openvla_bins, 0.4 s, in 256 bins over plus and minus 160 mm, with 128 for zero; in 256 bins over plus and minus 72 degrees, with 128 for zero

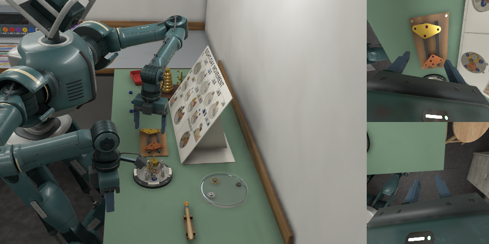R -195 207 1116, -5 83 55, 26 54 -80, 40. L -120 20 1534, -6 86 51, 97 18 -18, 87. Base. Camera 935, 5 -84 -55

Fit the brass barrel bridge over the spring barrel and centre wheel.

128 128 128 128 128 128 92 125 120 177 132 113 118 203 128 128 128
